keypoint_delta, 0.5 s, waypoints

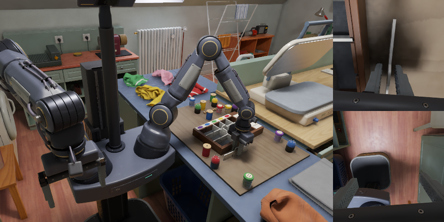R -195 461 401, 0 100 0, -84 0 -55, 110. L 365 708 884, 0 100 0, 53 0 -85, 22. Base. Camera 1598, 2 50 87, 100 -4 0

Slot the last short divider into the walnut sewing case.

R500500500 L500500500489501518512501481 B500500500
